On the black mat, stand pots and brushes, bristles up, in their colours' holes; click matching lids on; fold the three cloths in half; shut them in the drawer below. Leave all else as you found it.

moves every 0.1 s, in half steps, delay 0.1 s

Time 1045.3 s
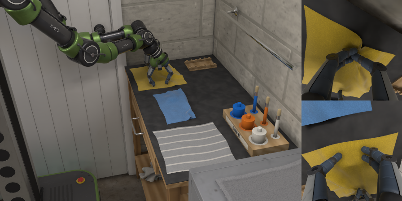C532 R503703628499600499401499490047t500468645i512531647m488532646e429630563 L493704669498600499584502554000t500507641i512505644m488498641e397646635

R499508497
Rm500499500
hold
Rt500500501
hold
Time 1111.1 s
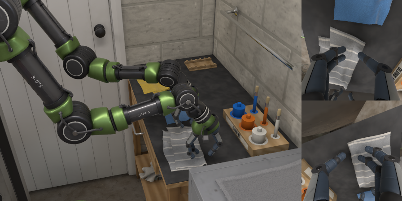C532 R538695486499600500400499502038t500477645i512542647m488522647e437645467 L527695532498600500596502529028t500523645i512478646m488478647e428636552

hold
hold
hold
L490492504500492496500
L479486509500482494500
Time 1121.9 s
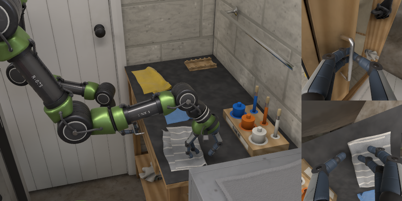C532 R538695486499600499400499502040t500477645i512546646m488522647e437645467 L473729566569571516431571485000t500503643i512497645m488497645e364650568

L492492499
L488492497
L484492496
L483492495
L482492497
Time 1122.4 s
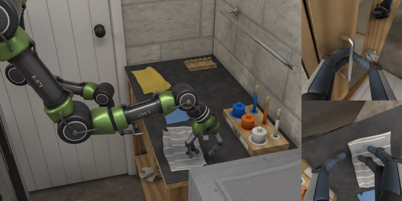C532 R538695486499600499400499502040t500477645i512546646m488522647e437645467 L471729565569571516431571485000t500503643i512497645m488497645e363650569

L482492497
L482492497
L481492494
L481492494
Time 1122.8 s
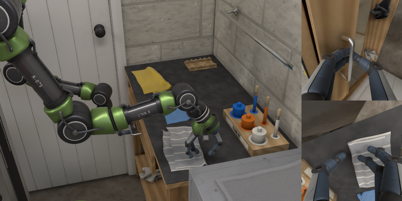C532 R538695486499600499400499502040t500477645i512546646m488522647e437645467 L469729565569571516431571485000t500503643i512497645m488497645e361650569

L480492496
L484492496
hold
hold
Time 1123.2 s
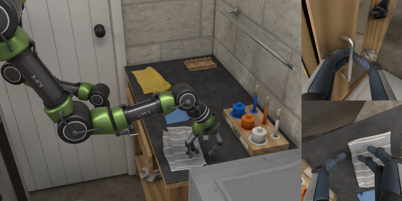C532 R538695486499600499400499502040t500477645i512546646m488522647e437645467 L467729564569571516431571485000t500503643i512497645m488497645e359649569

hold
L494492500
L486492496
L476492494500500500500
L465492492
L455492489499500502500
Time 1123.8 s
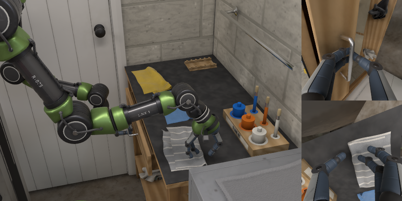C532 R538695486499600499400499502040t500477645i512546646m488522647e437645467 L466729564569571516431571485000t500503643i512497645m488497645e358649570

L451492488
L449492487
L449492487
L449492487
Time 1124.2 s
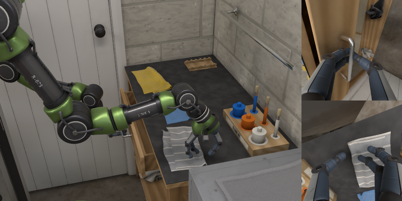C532 R538695486499600499400499502040t500477645i512546646m488522647e437645467 L457729562568572516430570484000t500503643i512497645m488497645e351647573

L449492487499500502500
L449492487
L449492487
L449492487
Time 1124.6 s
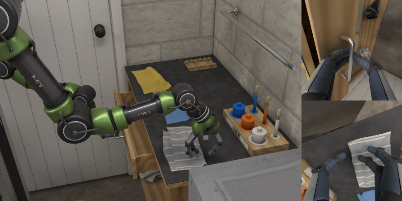C532 R538695486499600499400499502040t500477645i512546646m488522647e437645467 L450729561567572516430569484000t500503643i512497645m488497645e347646575

L449492487499500502500
L449492487
L449492487
L449492487
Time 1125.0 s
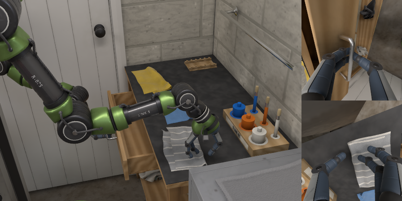C532 R538695486499600499400499502040t500477645i512546646m488522647e437645467 L442729559567573516429568484000t500503643i512497645m488497645e341643581

L447492486499502502500
L449492487
L449492487
L449492487
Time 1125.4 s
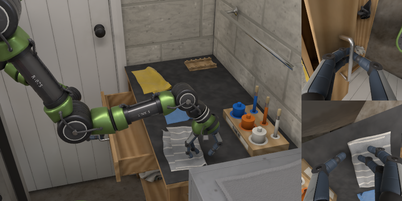C532 R538695486499600499400499502040t500477645i512546646m488522647e437645467 L434729557566574515428568484000t500503643i512497645m488497644e339640588

L453492489499500502500
L459492489
L465492490
L473492493
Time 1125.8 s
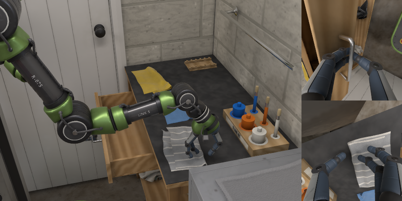C532 R538695486499600499400499502040t500477645i512546646m488522647e437645467 L427729555565574515428567484000t500503643i512497645m488497644e339638594

L481492494
hold
hold
hold
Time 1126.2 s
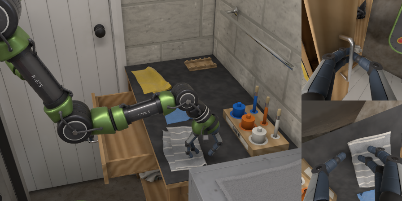C532 R538695486499600499400499502040t500477645i512546646m488522647e437645467 L424729555565574515428567484000t500503643i512497645m488497644e340637598

hold
L493492497
L489492495
L485492494
L483492495
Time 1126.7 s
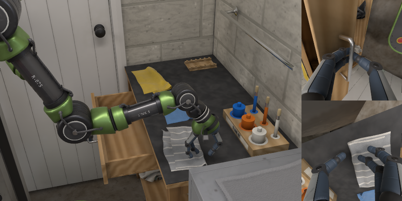C532 R538695486499600499400499502040t500477645i512546646m488522647e437645467 L423729555565574515427567484000t500503643i512497645m488497644e341637599

L483492495
L483492495
L483492495499500502500
L483492495
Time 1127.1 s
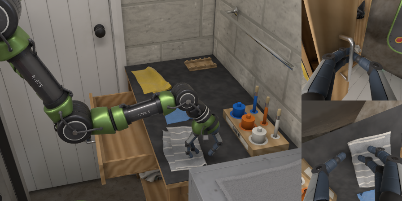C532 R538695486499600499400499502040t500477645i512546646m488522647e437645467 L421729554565574515427567484000t500503643i512497645m488497644e342637602

L483492495
L483492495
L481492494
L481492494
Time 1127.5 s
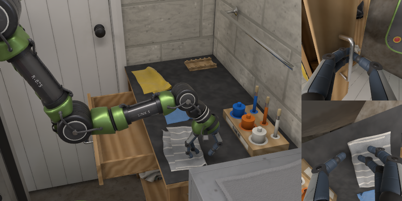C532 R538695486499600499400499502040t500477645i512546646m488522647e437645467 L419729554564575515427566483000t500503643i512497645m488497644e344636605

L483492495
L483492493
L483492493
L481490494497500501500
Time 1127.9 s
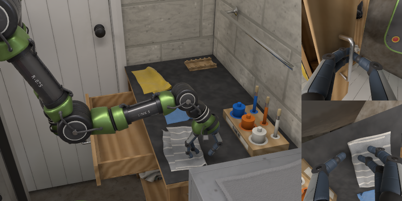C532 R538695486499600499400499502040t500477645i512546646m488522647e437645467 L416729553564575515427566483000t500503643i512497645m488497644e348636609

L481490494
L483492495
L483492493500500500500
L483492493
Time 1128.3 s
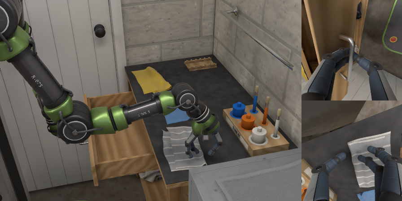C532 R538695486499600499400499502040t500477645i512546646m488522647e437645467 L414729553564575514427566483000t500503643i512497645m488497644e350635612

L482492492
L483490495
L483490495499500502500
L483492493
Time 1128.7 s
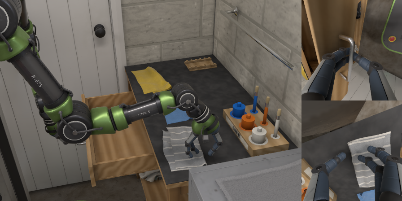C532 R538695486499600499400499502040t500477645i512546646m488522647e437645467 L412729552564576514426565483000t500503643i512498645m488497644e355635615

L482492492
L481492494
L481490494
L483490493
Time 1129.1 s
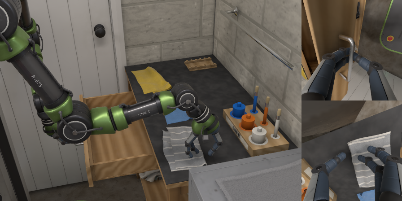C532 R538695486499600499400499502040t500477645i512546646m488522647e437645467 L409729552563576514426565483000t500503643i512498645m488497644e359634617

L483492493
L483492493
L481490494499500502500
L481490494
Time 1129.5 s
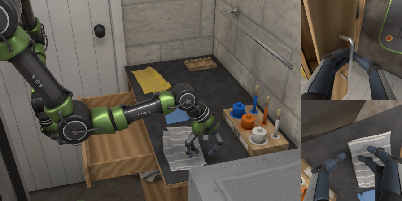C532 R538695486499600499400499502040t500477645i512546646m488522647e437645467 L407729551563576515426565483000t500503643i512498645m488497644e363634619

L485490494
hold
hold
hold
